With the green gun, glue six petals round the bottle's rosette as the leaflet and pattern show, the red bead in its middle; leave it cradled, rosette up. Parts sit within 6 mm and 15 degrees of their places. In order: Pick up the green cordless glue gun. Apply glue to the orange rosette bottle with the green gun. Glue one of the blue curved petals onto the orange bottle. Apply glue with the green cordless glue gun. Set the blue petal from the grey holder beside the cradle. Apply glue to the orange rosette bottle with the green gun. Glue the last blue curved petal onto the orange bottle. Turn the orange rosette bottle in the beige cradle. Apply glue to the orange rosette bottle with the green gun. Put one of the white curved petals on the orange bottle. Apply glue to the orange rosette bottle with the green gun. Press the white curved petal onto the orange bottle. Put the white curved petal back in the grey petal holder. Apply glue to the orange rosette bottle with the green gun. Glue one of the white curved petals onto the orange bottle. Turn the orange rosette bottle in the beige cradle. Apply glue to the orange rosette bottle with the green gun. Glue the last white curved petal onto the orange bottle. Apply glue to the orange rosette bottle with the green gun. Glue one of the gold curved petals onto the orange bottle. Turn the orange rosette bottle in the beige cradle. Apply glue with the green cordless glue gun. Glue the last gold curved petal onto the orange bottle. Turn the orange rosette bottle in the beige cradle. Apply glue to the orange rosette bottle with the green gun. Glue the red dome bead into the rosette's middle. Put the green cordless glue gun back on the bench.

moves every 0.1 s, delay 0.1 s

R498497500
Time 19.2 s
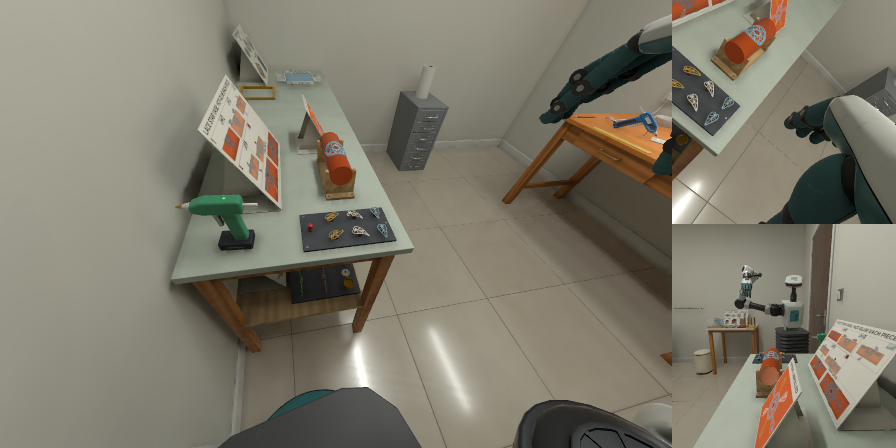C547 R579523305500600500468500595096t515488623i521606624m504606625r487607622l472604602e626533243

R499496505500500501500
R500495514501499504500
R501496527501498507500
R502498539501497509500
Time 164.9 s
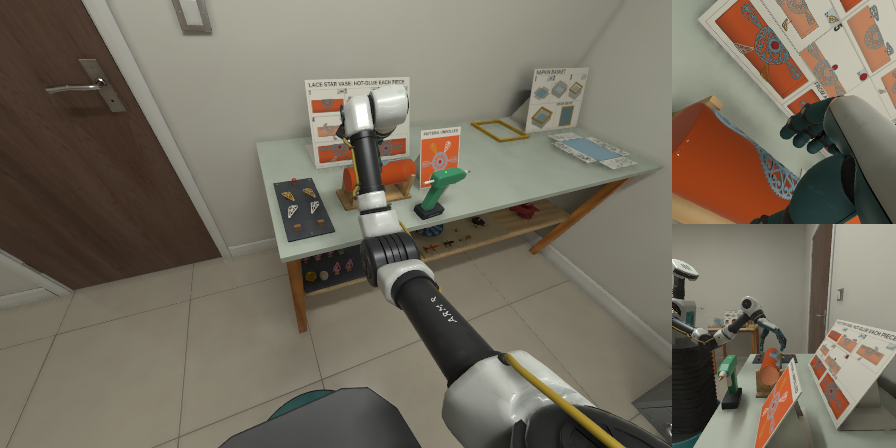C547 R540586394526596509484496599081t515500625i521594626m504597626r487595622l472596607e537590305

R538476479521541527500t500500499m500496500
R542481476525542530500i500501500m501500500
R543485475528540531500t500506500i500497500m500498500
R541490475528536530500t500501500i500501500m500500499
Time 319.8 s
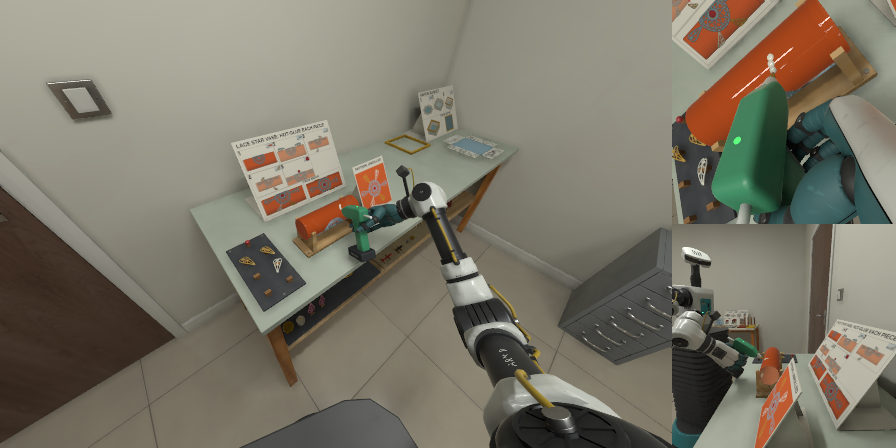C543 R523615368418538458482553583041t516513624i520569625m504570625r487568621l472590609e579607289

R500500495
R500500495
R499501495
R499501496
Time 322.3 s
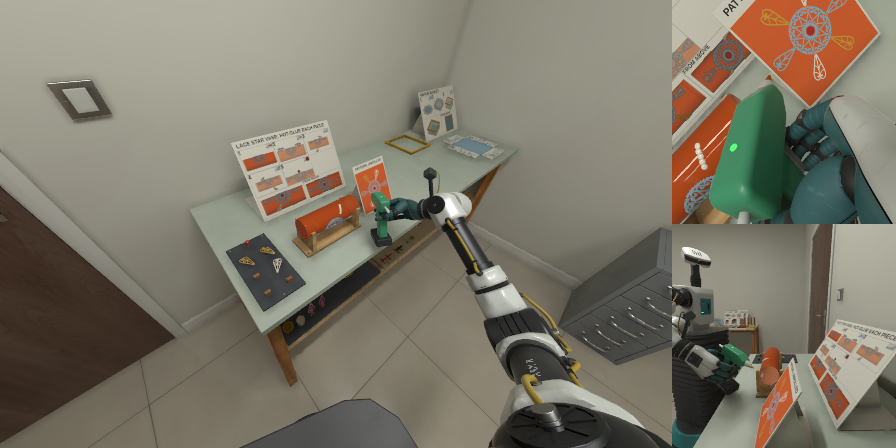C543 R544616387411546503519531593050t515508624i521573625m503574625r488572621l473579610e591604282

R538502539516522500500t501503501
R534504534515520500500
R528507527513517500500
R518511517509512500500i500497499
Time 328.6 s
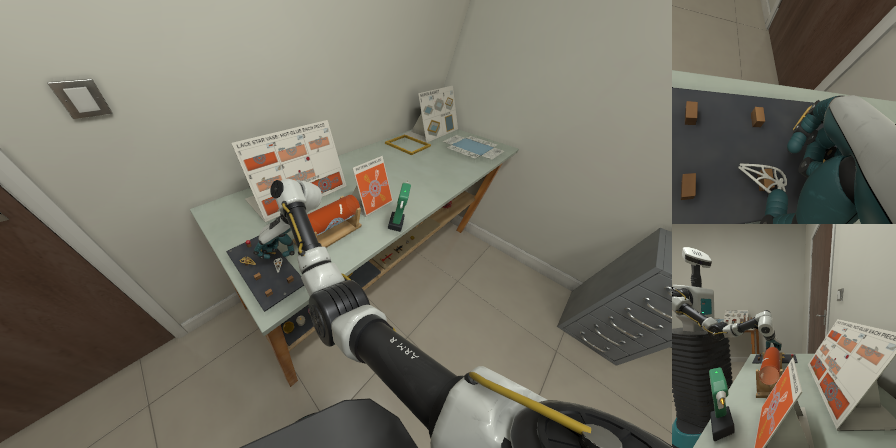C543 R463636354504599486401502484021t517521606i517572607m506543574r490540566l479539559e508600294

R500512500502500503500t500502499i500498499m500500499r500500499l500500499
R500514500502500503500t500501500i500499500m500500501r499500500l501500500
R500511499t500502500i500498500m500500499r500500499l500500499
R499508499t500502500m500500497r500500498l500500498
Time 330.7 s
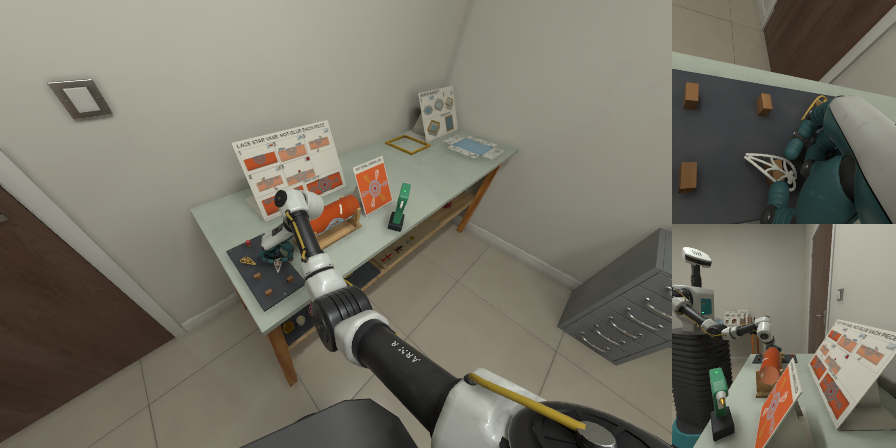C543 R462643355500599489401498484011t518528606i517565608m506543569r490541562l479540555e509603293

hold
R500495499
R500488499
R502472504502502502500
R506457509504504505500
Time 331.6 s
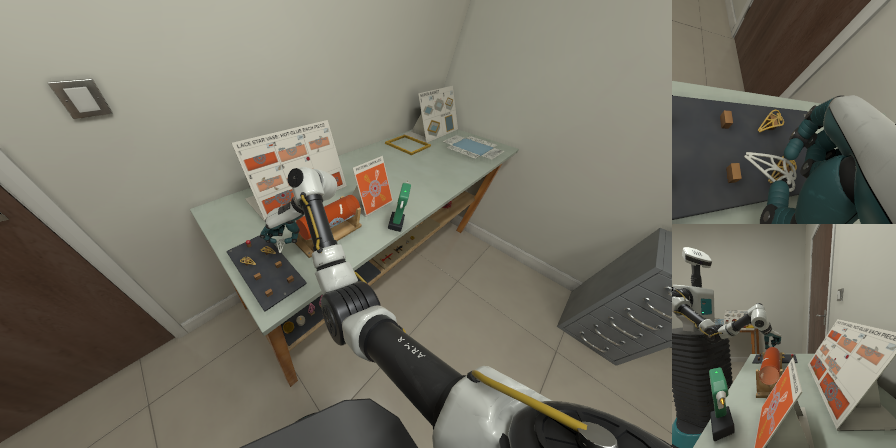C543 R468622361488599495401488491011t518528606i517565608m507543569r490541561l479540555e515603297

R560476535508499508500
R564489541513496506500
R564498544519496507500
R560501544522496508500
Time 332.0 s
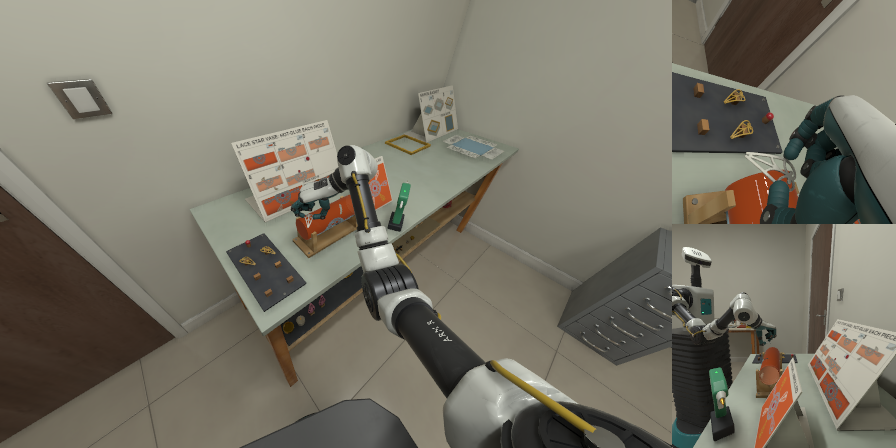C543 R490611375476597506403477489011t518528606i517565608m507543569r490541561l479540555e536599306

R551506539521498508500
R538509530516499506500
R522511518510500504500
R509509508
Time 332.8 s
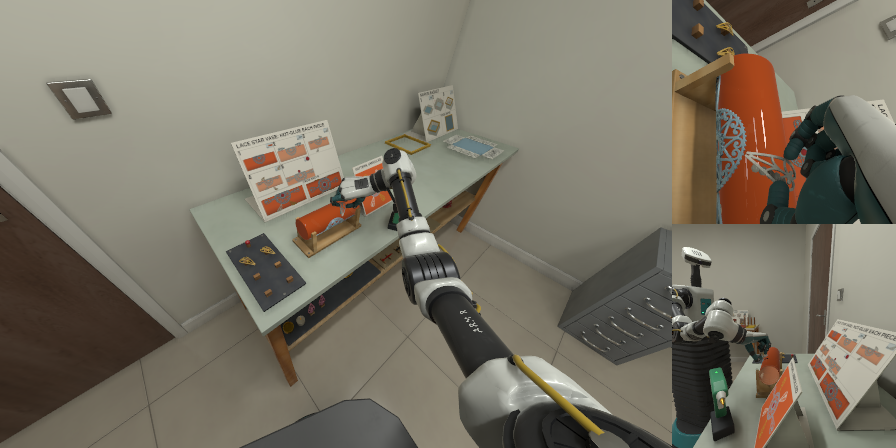C543 R512616394464587534407471477011t518528606i517565608m507543569r490541561l479540555e553594309

R498500499507502500500
R497502500511504500500
R496502500513504501500
R497502500510503501500
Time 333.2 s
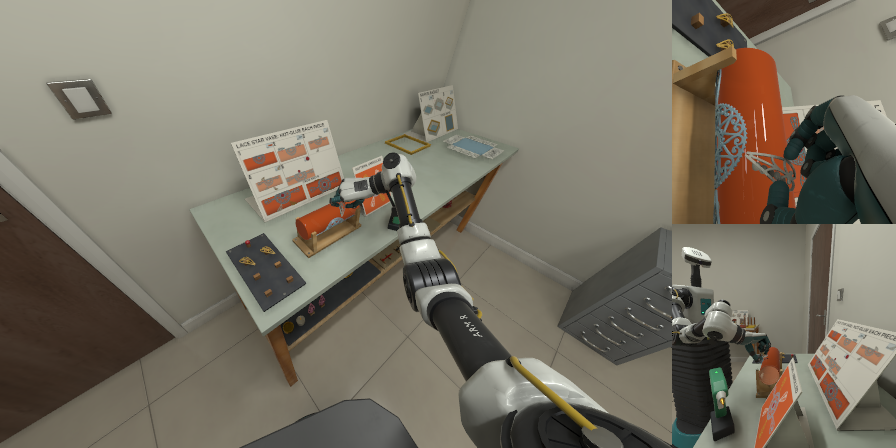C543 R512616395465584542407473477011t518528606i517565608m507543569r490541561l479540555e554598306

R497502500506502500500
hold
hold
hold
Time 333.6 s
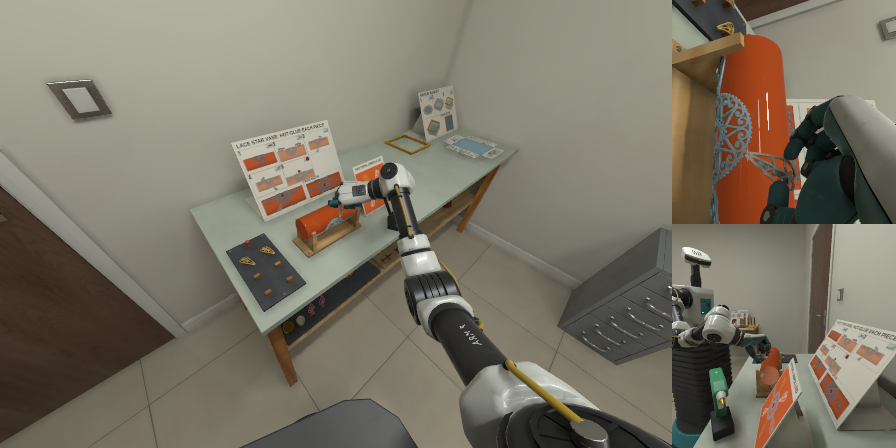C543 R511618396467580551406475477011t518528606i517565608m507543569r490541561l479540555e555602303

hold
R500499499
R499500500
R498501501
R498502501
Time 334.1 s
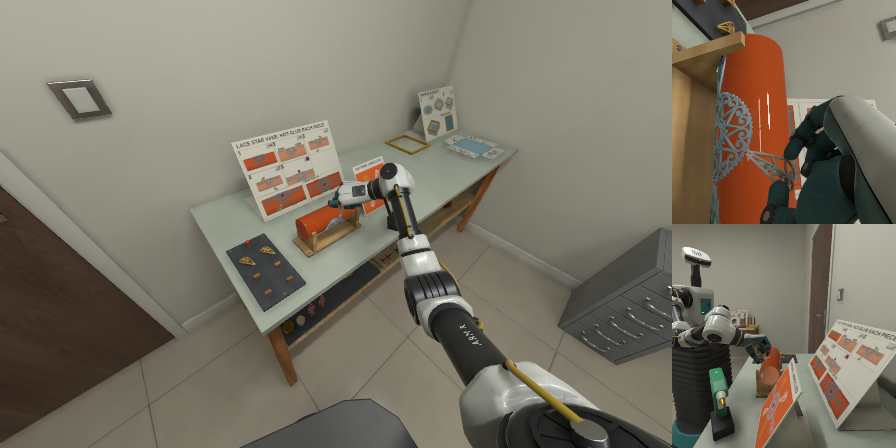C543 R511618396467579551406475477011t518528606i517565608m507543569r490541561l479540555e555602303

R498503501
hold
R498502500
hold
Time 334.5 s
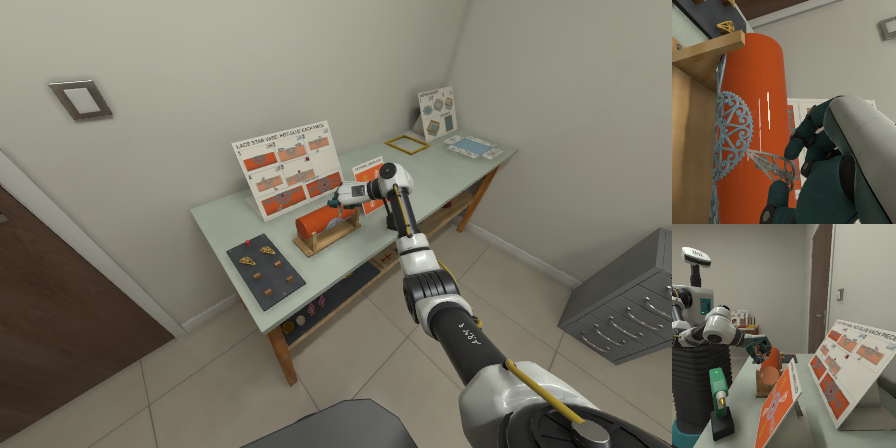C543 R511618397466579551406475477011t518528606i518565607m507543569r490541561l479540555e554602304

hold
hold
hold
R498503500501500500500
R498503500502501501500
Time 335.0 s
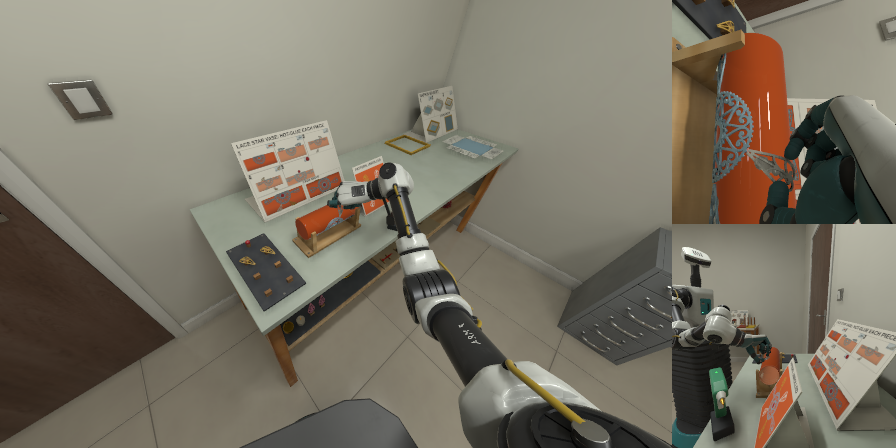C543 R511618397466579551406475477011t518528606i518565607m507543569r490541561l479540555e554602304

R499502499502501501500
R499502499502501500500
R499502500502501500500
R498503500502501500500
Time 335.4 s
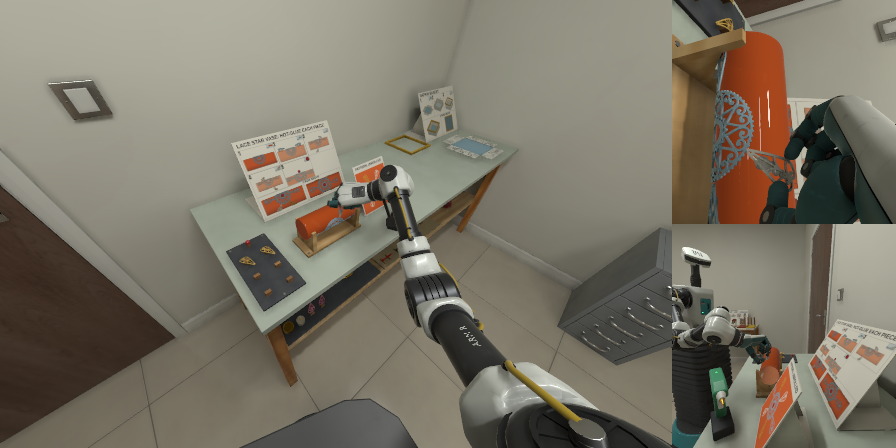C543 R511618397466577554406475477011t518528607i518565607m507543569r490541561l479540555e555603303

hold
R499502500
hold
hold
R498503500
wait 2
R500499499500500500500
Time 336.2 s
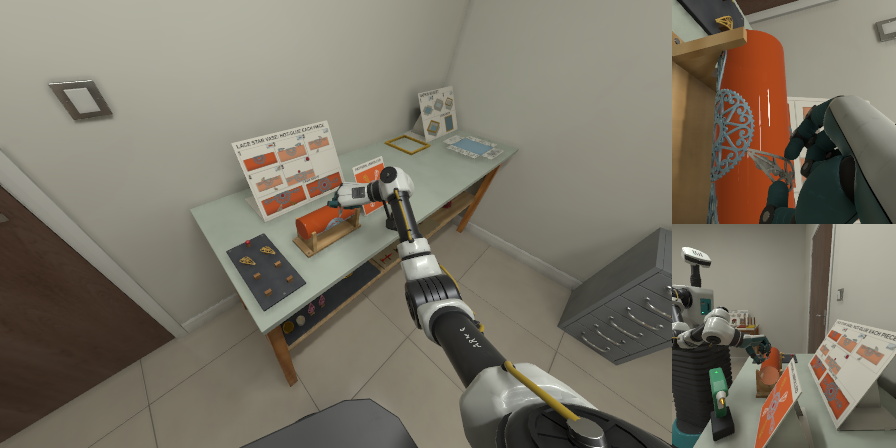C543 R511618397466576555406475477011t518528607i518565606m507543569r490541561l479540555e555604302

hold
R500498498
hold
R499497499
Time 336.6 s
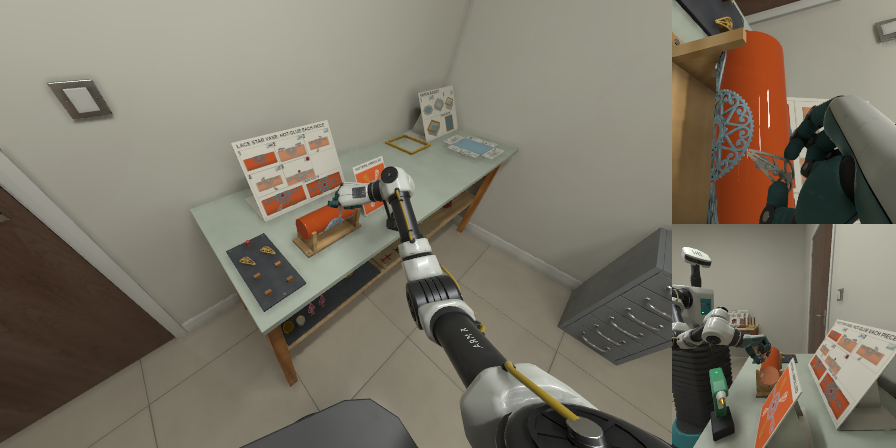C543 R511618396466576555406474477011t518528607i518564607m507543569r490541561l479540555e556604301

R498497500
hold
hold
hold
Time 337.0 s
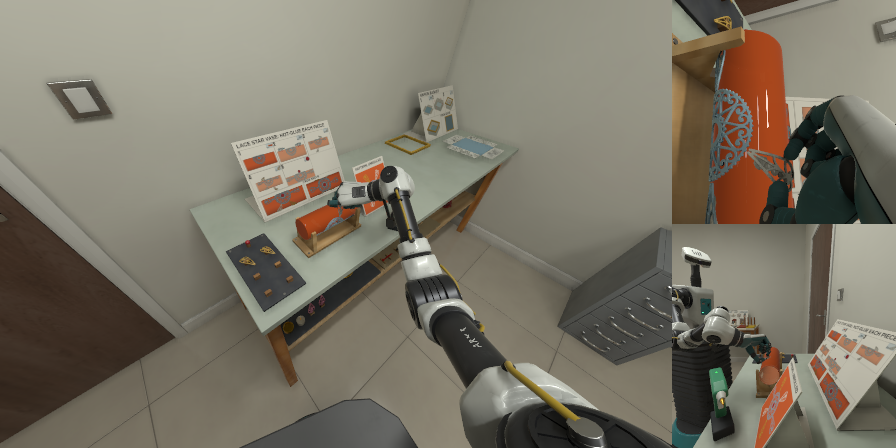C543 R511618396466577555406475477011t518528607i518564608m507543569r490541561l479540555e556604302

Ri500498500
Rt499500500i500499500
R499499499t500498500i500502500
Rt500496500i500504500
hold
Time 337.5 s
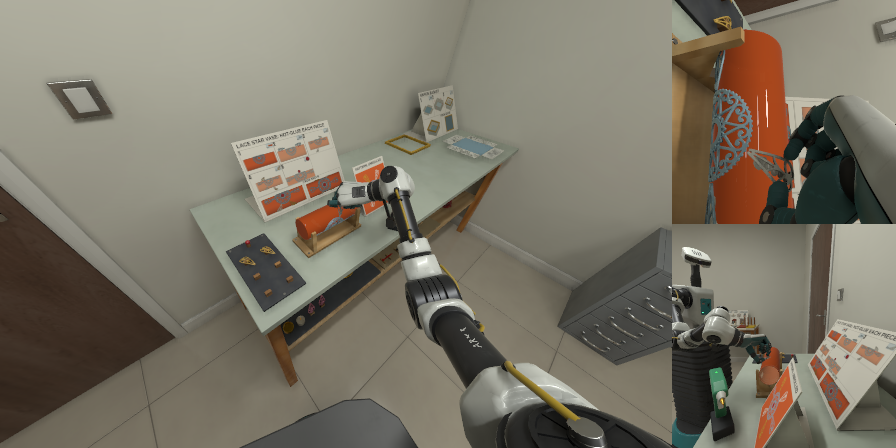C543 R511618396466576555406475477012t518527607i518565607m507543569r490541561l479540555e555604302

hold
hold
Ri499501500
Ri499501500
Ri499501500
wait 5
R500494497
R502491496
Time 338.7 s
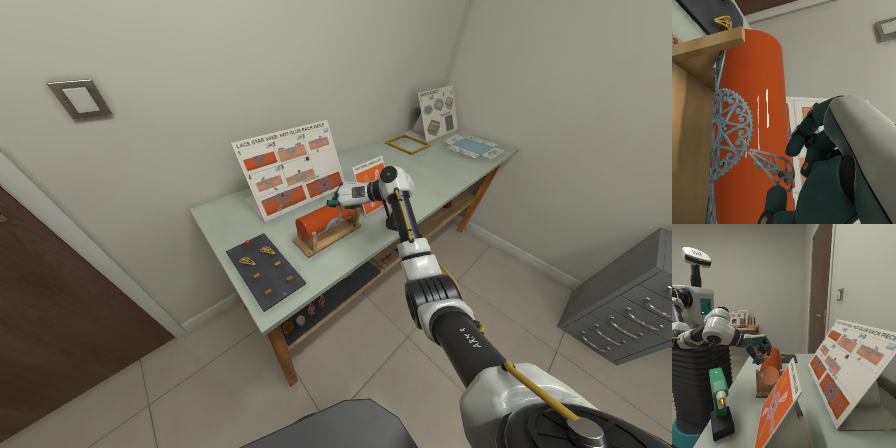C543 R511618396466576555406475477017t518524607i517569607m507543569r490541561l479540555e555604302

R507492497m500500502r500500501l500500501
R510497500t499501500m500500504r500500502l500500502
R508502502m500500504r500499503
R503504502m500500503r500499503l500500502
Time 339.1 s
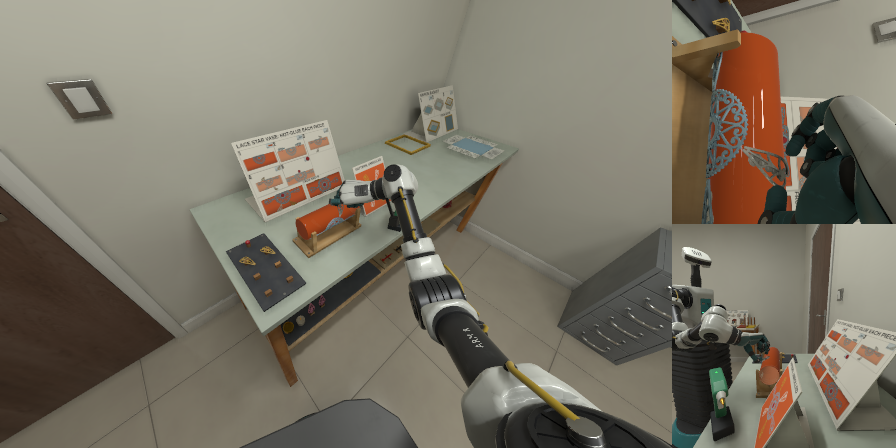C543 R513616396466577555406475477017t518524607i517569607m506543571r490541562l478540556e558604301

R499504501r500500502
R498503500m500500501r500500502l500500501
R499501500l500500501
hold
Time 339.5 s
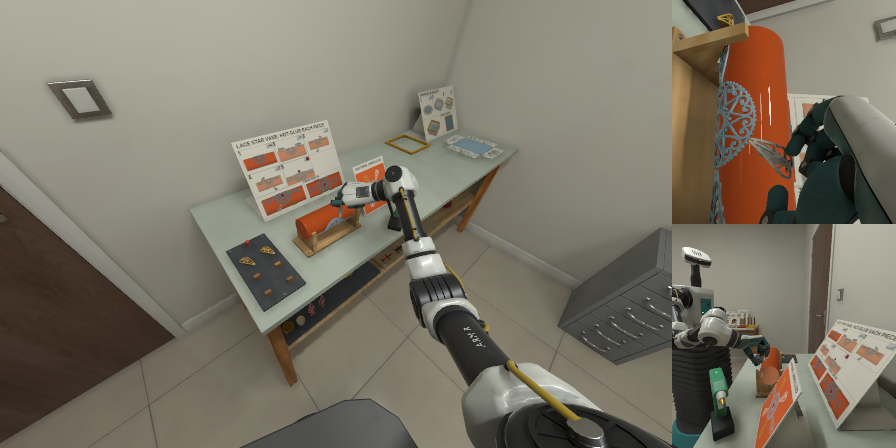C543 R514618397466576555406474477016t517525607i517569607m506543573r490540565l478540558e558603302

Rl501499501
hold
Ri500501501
hold
hold
Ri500501502
hold
hold
Ri499501502
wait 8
R500498499i500502501
R500495498
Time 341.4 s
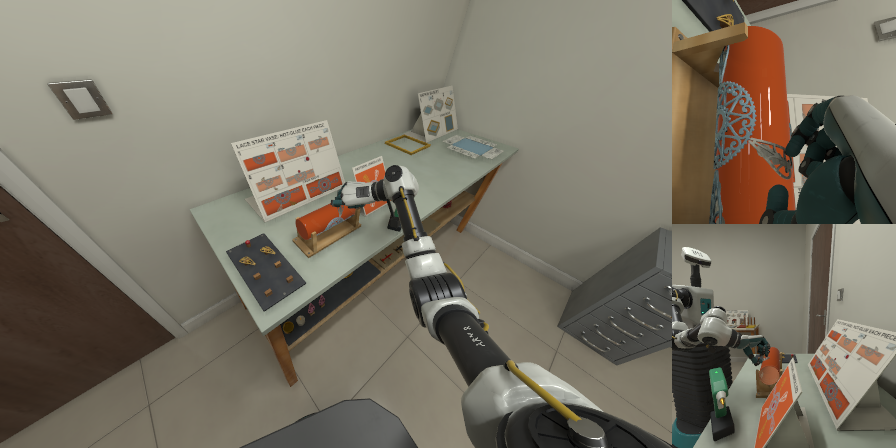C543 R514618397466576555406474477016t517525607i517569608m506543574r490540566l479539559e557603302

R501487497
R502480496
R502478495i500499499
R501482496
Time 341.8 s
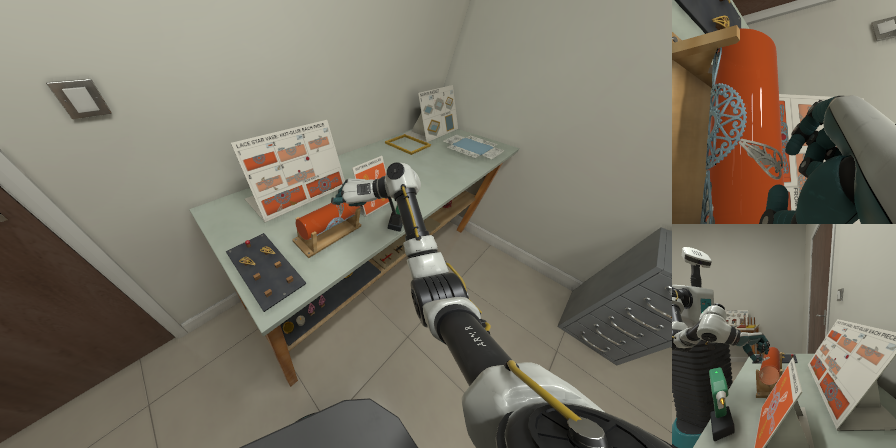C543 R515613396466577555406475477017t517525607i517570609m506543574r490540566l479539559e559602302

R500489497
hold
R499498499
hold
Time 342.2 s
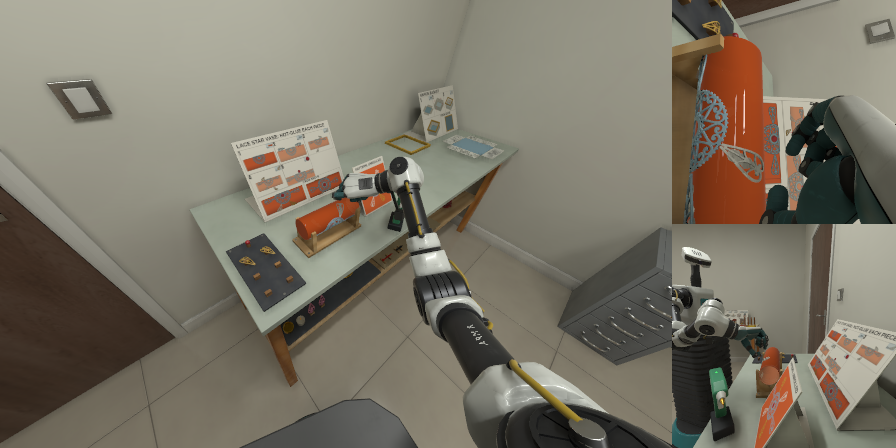C543 R515610396466577555406475477016t517525607i517569608m506543574r490540566l479539559e559602302

hold
Rt500499501i500501502m500500501
Rt501494508i499508510m499501512r500499505l500499501
Rt500482516i501522517m498512533r499501525l501498515
Rt499471516i503529514m498540547r497527550l499509538
Rt500471508i504523506m498559537r497554548l493542546
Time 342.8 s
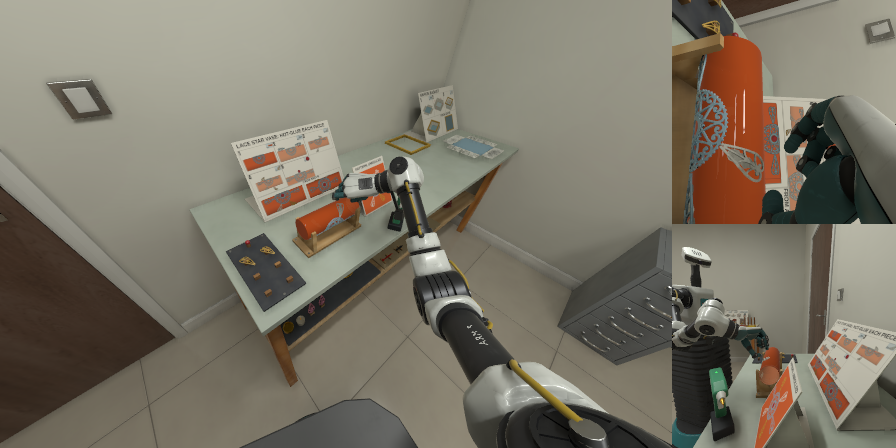C543 R515610396466576555406475477029t518518616i516580619m506544589r490538575l479537563e559602302

Rt498481500i504510500m500543518r498563527l491562528
Rt498491498i502506499m500524502r500536507l494551506
Rm500511499r501516499l499528494
Rr500508499l501510495
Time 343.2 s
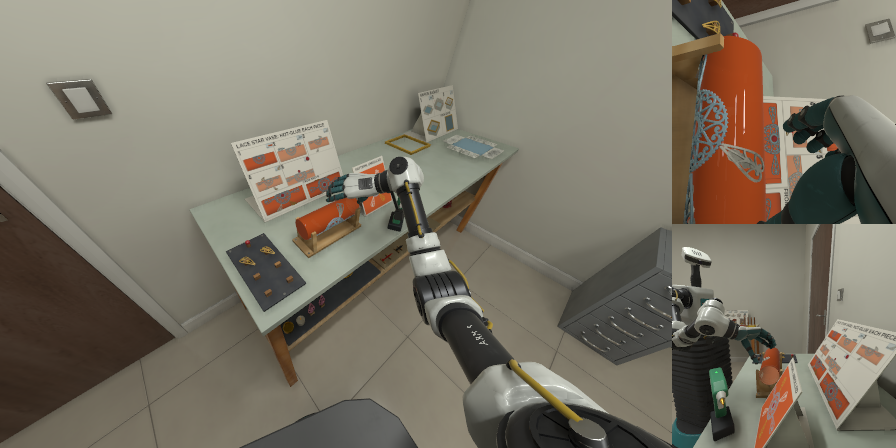C543 R515610396466577555406475477096t516489623i521603625m504599626r487599623l471593607e559602302

Rl500505497
R503496499498503501500t500512501i500488501m500488500r500490499l500495502
R510493500493508504500i500488501m500488500r500489500l500495503
R522489502485515510500t500508501i500489500m500488500r500489500l500495503
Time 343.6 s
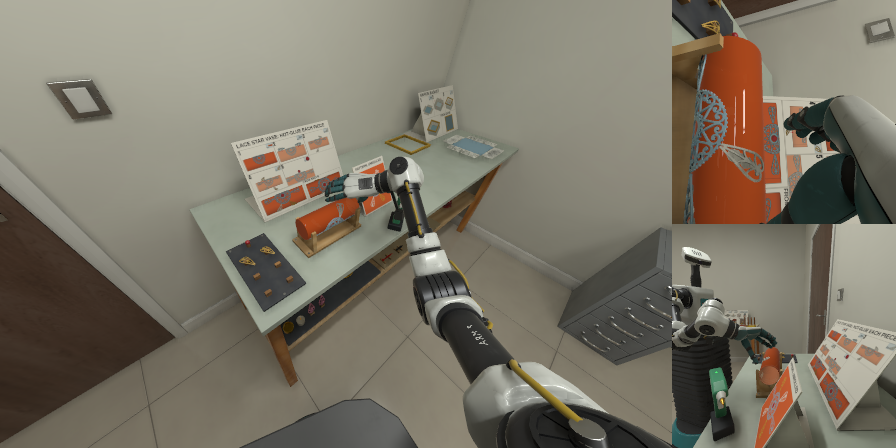C543 R515610396466577555406474479096t515490624i521602625m504604625r487603622l472600605e560602302

R536484504476524517500t500505500i500498499r500496500l500497501
R547480505470530522500t500505500m500499500r500497500
R552477506467534525500t500506500i500500501m500499500
R555478506465535527500t500501500i500499500
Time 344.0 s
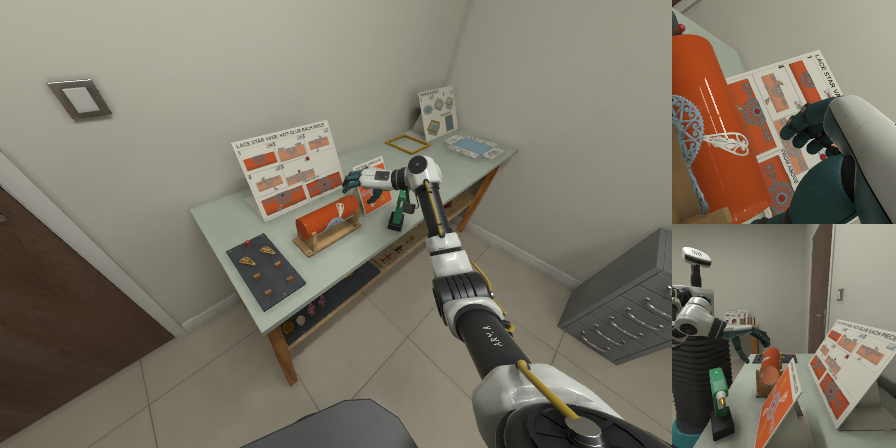C543 R528605397464584541413454517076t515501624i521592625m504592625r488593622l473591609e571599300

R556480506465535529500
R558484505466535531500
R558488504467534532500
R557494503469533532500
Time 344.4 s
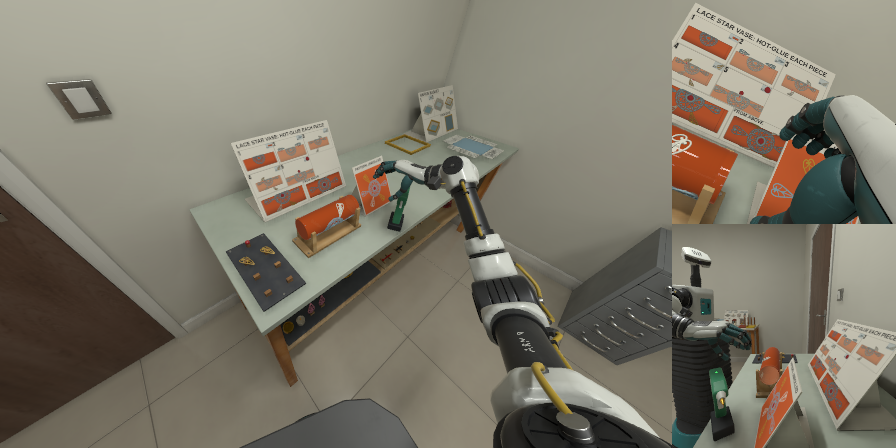C543 R550598399446581523456449574074t515503624i521591625m504592625r488592622l473590609e587595294

R557499502470532533500
R551512502474531534500
R541530504479531534500
R526545506485528530500
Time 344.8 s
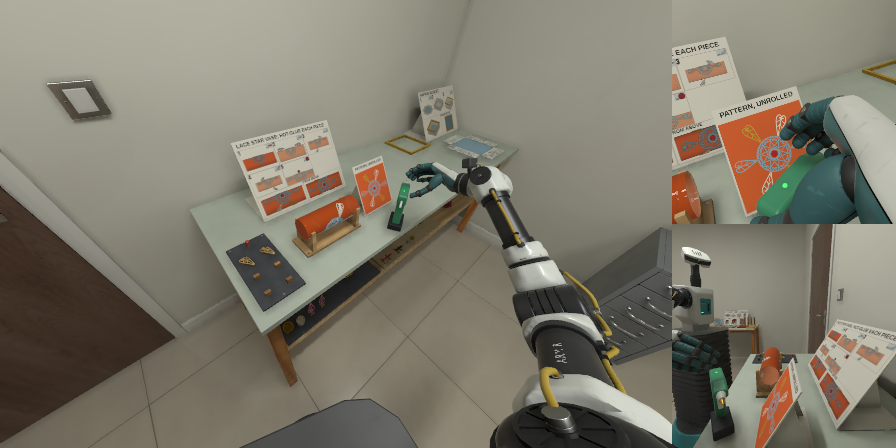C543 R571597400423559523512478597074t515503624i521591625m504592625r488592622l473590609e600590286

R511550506491522523500
R500542505495514515500
R495528503498507507500
R495513501
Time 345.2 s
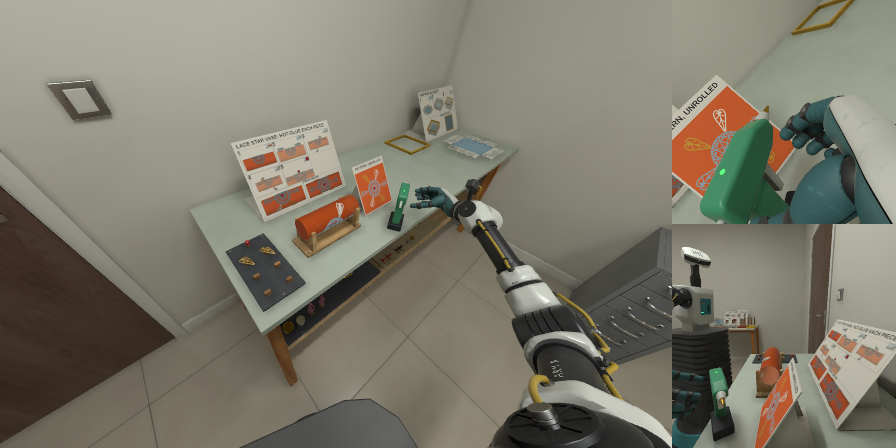C543 R578615404416536542545502589074t515503624i521591625m504592625r488592622l473590609e598598280

R496503499500501500500
hold
R499498498
hold
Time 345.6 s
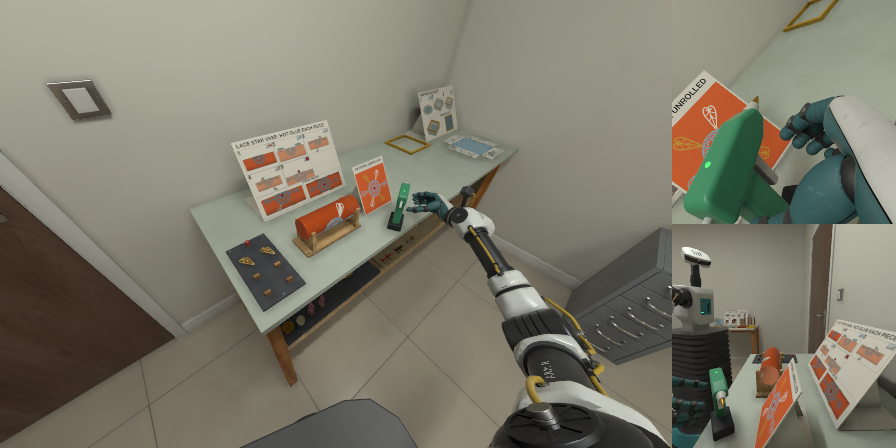C543 R577618404417534544547503588074t515503624i521591625m504592625r488592622l473590609e596600280

hold
R496498499500501500500
R494499500500502500500
R490501501500503500500
R488502502500504500500
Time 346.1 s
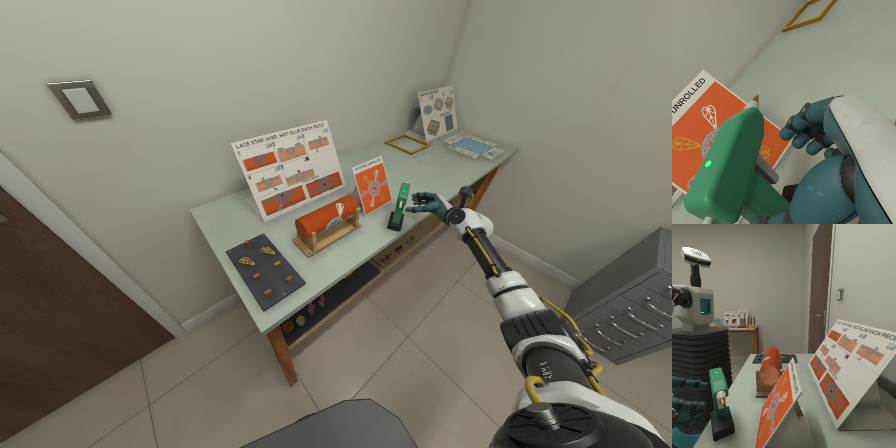C543 R576619405417534544548504587074t515503624i521591625m504592625r488592622l473590609e596601280

R486503503500504500500
R486503504
R486503505
R486503505
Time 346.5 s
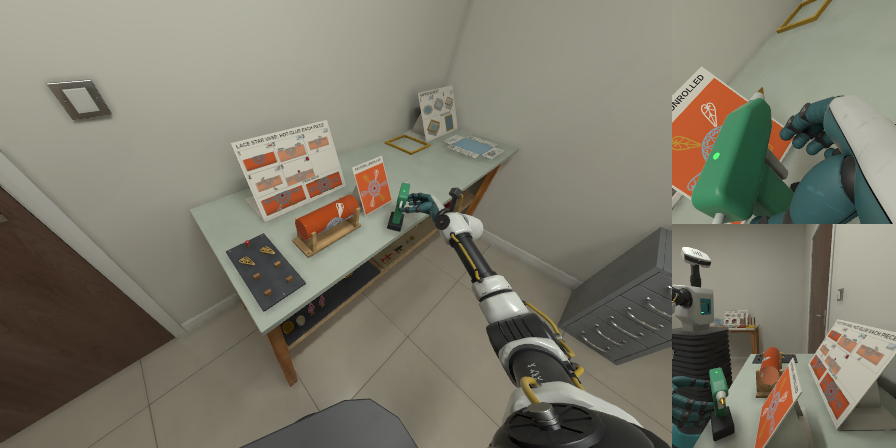C543 R572621407419534548552504585074t515503624i521591625m504592625r488592622l473590609e591606281

R488502504
R492501503
R496498501
R498498499
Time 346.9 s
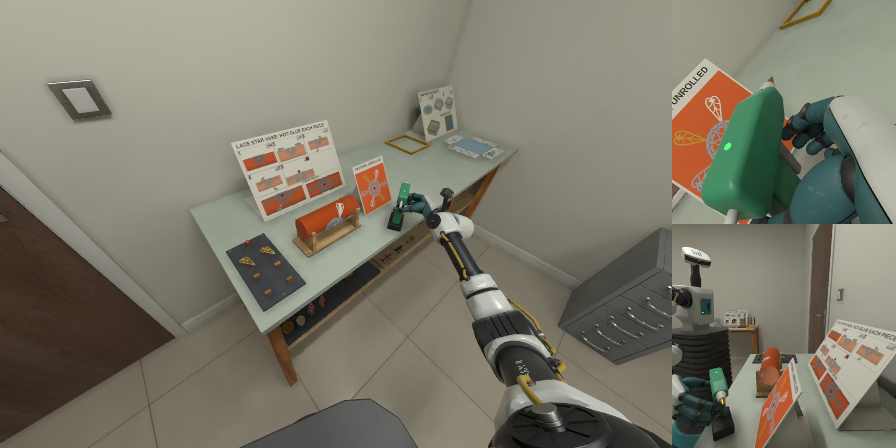C543 R568623409419534548552504585074t515503624i521591625m504592625r488592622l473590609e586607283

hold
Rt500505500i500494500m500495500r500495500l499496500
Rl499496500
Rt500505500i500494500m500495500r500495500l499498500
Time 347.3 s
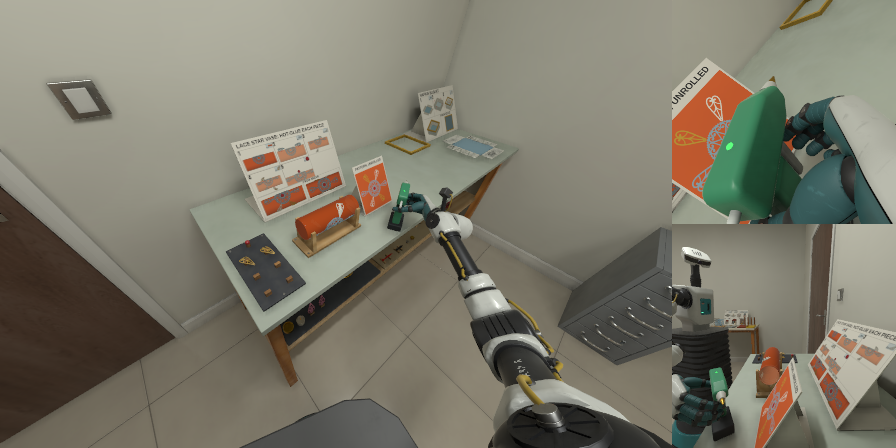C543 R567623409419534548552504585069t515505624i521588625m504589625r488589622l473586610e586608283

Rt500501500i500494500m500495500r500495500l499502499
Rt500499500i500494500m500495500r500495500l499503498
Ri500495500m500495500r500495500l499503498
Ri500495500m500495500r500495500l499508498
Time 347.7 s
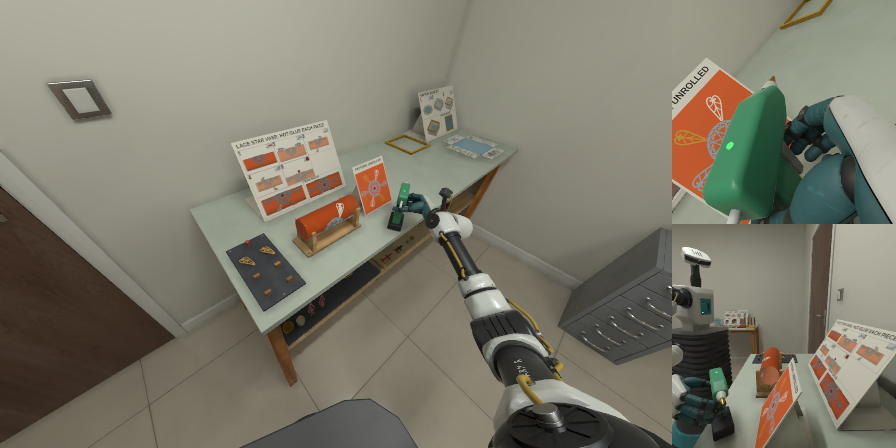C543 R567623409419534548552504585061t515506624i521580625m504583625r488583622l473582611e586608283

Ri500495500m500495500r500495500
Ri500495500m500495500r500495500
Ri500495500m500495500r500495500
Ri500501500m500495500r500495500
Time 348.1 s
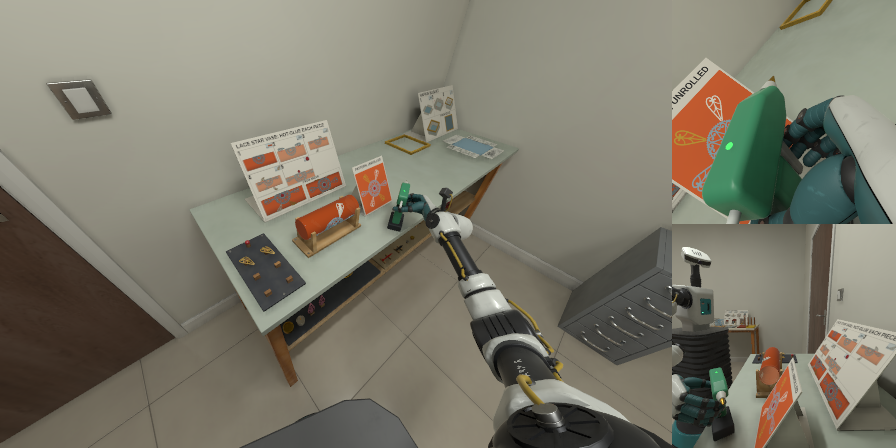C543 R567623409419534548552504585056t515505624i521575625m504577625r488577622l472590609e586608283

Ri500501500m500495500r500495500
Rt500502500i500499500m500499500r500495500
Rt500506500i500496500r500496500
Ri500497500
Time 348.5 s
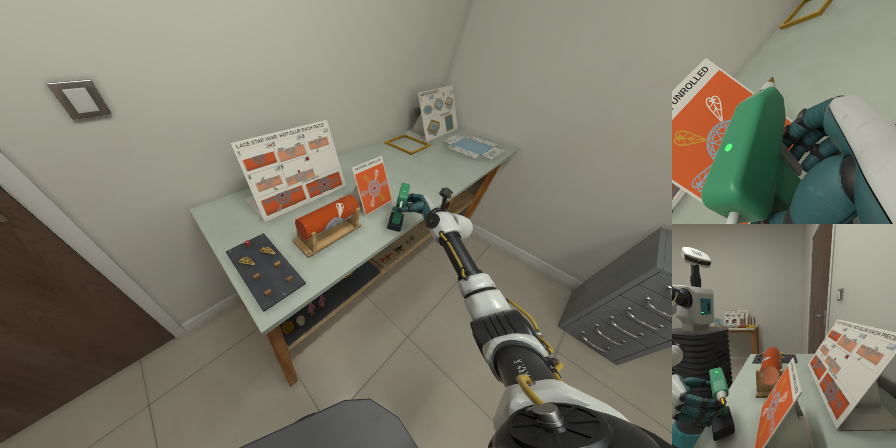C543 R567623409419534548552504585055t515505624i521575625m504574626r488571622l472590609e586608283

Rt500506500i500497500m500498499r500499500
Rt500506500r500499499
hold
Rm500499500
hold
R499497499
R499495499
R499491499
R499486498
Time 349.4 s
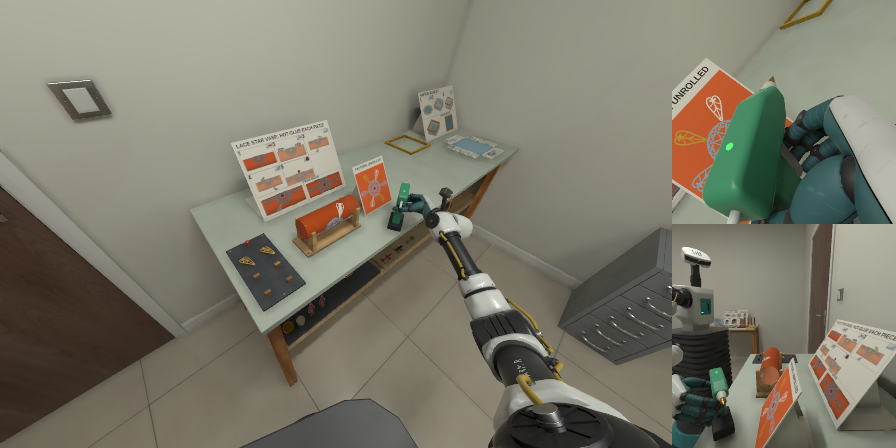C543 R567623409419534548552504585052t515507624i521573626m504573625r487571621l472590609e586608284

R499477498
R499468498
R500459498
R500452498
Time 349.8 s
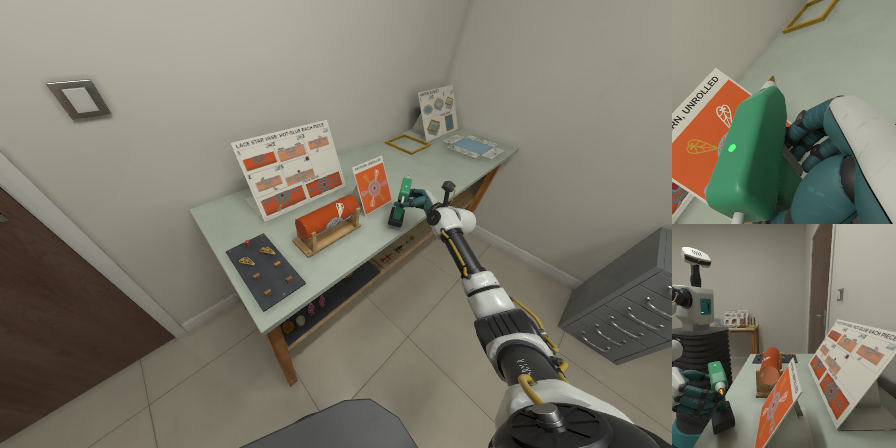C543 R567615409419534548552504585051t514507624i521573626m504574625r487571621l472590609e587606283

R499447498
R499445498
R499453498t502505500r500499500
R499465498
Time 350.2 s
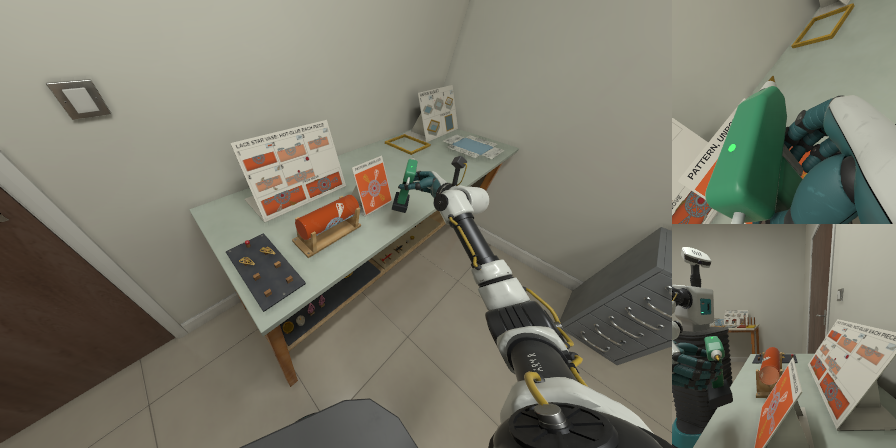C543 R567597409419534548553504585051t514507624i521573626m504574625r487571621l472590609e591601285

R499479498
hold
hold
hold
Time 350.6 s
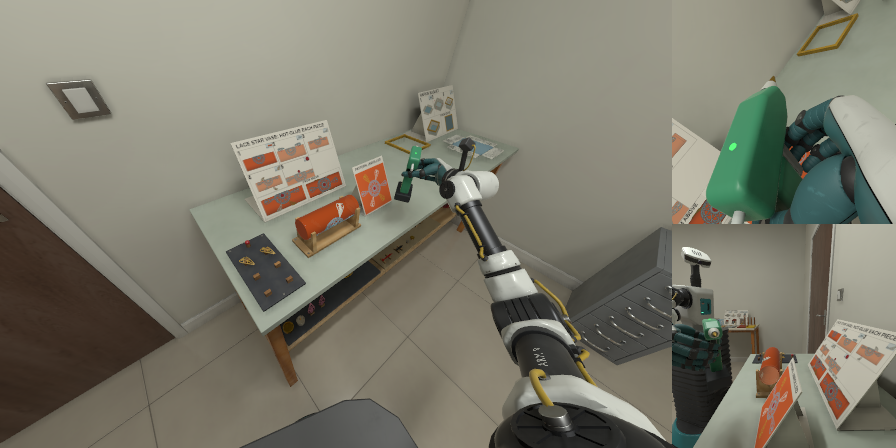C543 R567588409419534548553504585051t515507624i521573626m504574625r487571622l472590609e593598287

hold
B498506500
B495516500
B491527501
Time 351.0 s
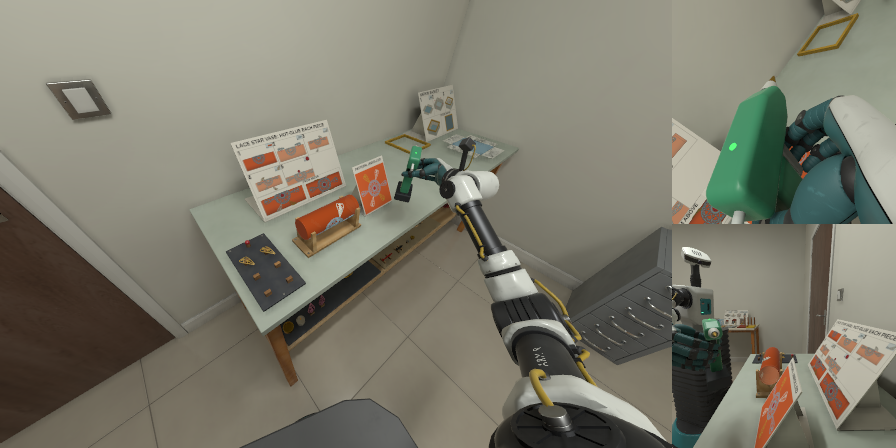C543 R567588409419534548552504585051t515507624i521573626m504574625r487571622l472590609e592598286

B487537501
B484546501
B482552501
B481556501
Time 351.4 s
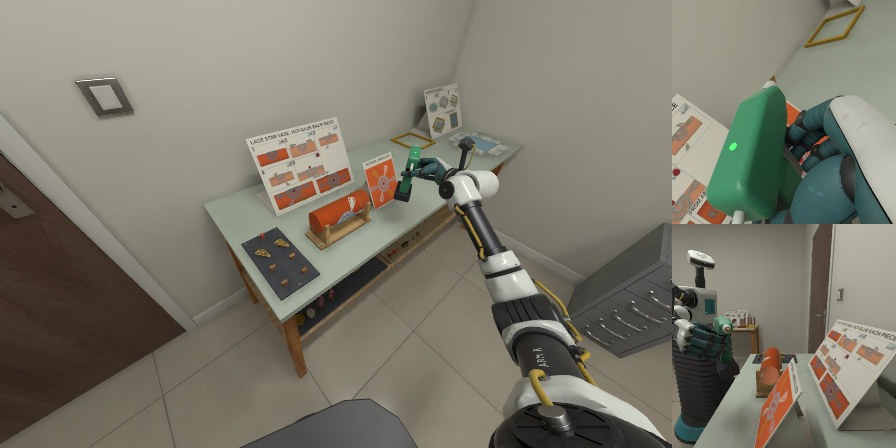C543 R566587408419534548552504585051t515507624i521573626m504574625r487571622l472590609e592598286

B480558501
Rt503504500i500497499 B480557502
B481555502
B483550501
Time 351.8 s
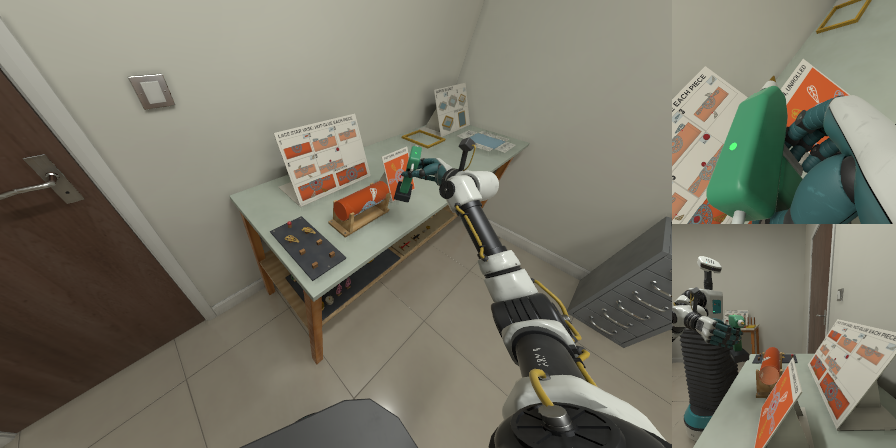C543 R567588409419534548552504585051t515507624i521573625m504574625r487571622l472590609e593598287

B486542501
B489533501
Rt500505501i500498500 B492523500
B495512500
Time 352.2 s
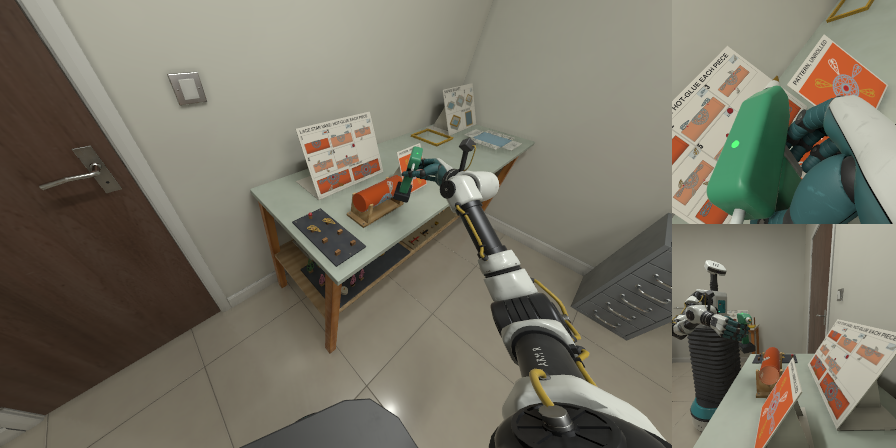C543 R568587409419534548552503585051t516507624i521573625m504573625r487571621l472590609e594598288

hold
hold
hold
hold
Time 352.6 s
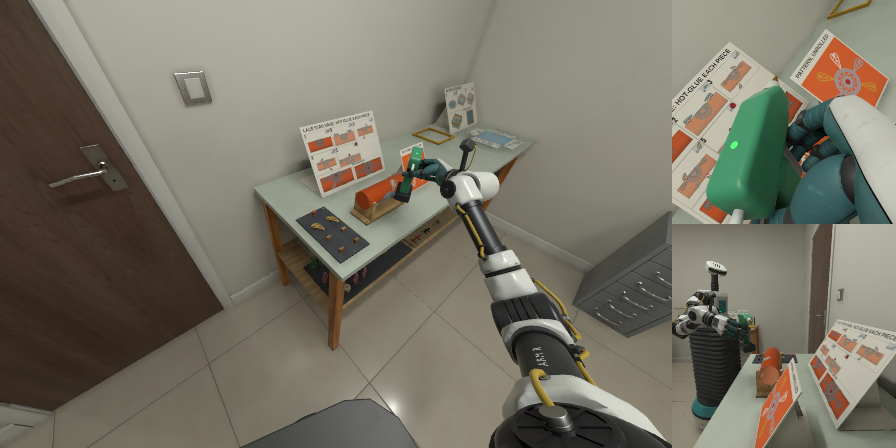C543 R568588409419534548553504585051t515507625i521574625m504574625r487571622l472590609e593598287

hold
hold
hold
hold
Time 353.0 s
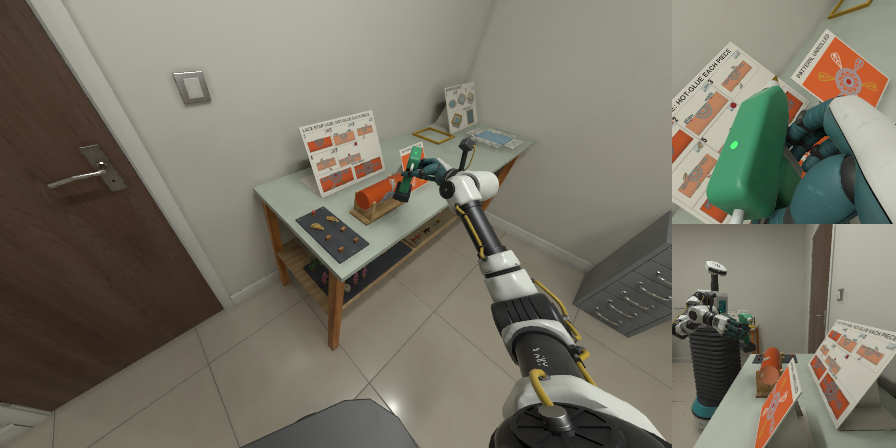C543 R567588409419534548552504585051t515508625i521574625m504574625r487571622l472590609e593598287

R499498498
R499504498e501505501
R499513499e502513501
R499524499499500500500e503521501
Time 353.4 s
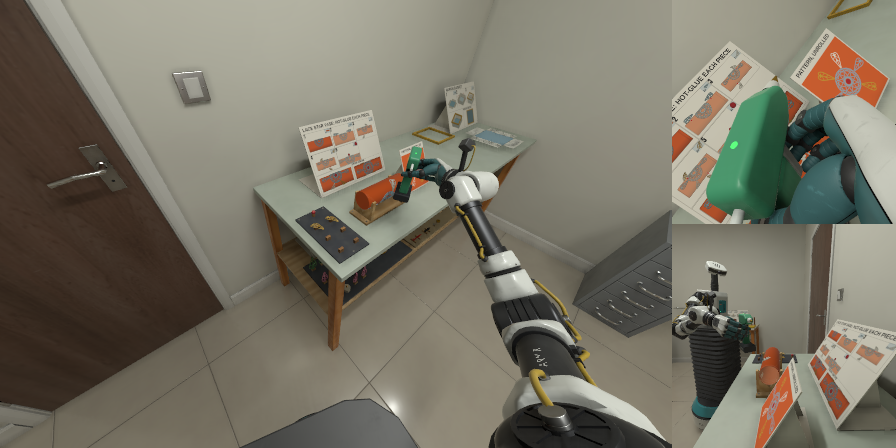C543 R567588409419534548552504585051t515508625i521574625m504574625r487571622l472590609e593598287

R499528499e504524500
R499525499e506523500
R499521498e507521500
R499517498e507519500
